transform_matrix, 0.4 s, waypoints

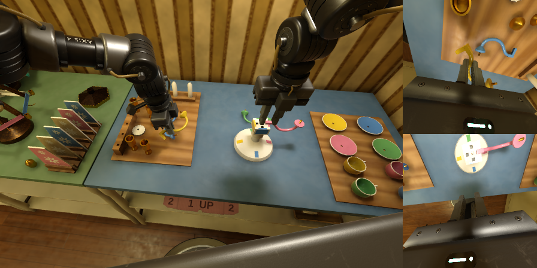R 410 -235 1011, 0 0 -100, -17 -99 0, 22. L 537 30 863, 0 -13 -99, 99 -16 3, 9. Base. Camera 123 -12 1379, 59 -9 -80, -16 -99 0
right matrix: 0.986 -0.168 0.003 0.410 -0.168 -0.986 0.002 -0.235 0.003 -0.002 -1.000 1.011; gripper: 0.022
left matrix: 0.166 0.986 0.004 0.537 0.978 -0.164 -0.130 0.030 -0.128 0.026 -0.991 0.863; gripper: 0.009
base: 0.000 0.000 0.000

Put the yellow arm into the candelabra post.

right matrix: 0.988 -0.151 -0.004 0.436 -0.150 -0.983 0.105 -0.210 -0.020 -0.103 -0.994 1.015; gripper: 0.030
left matrix: 0.764 0.645 0.003 0.540 0.618 -0.732 -0.286 0.023 -0.182 0.221 -0.958 0.886; gripper: 0.000
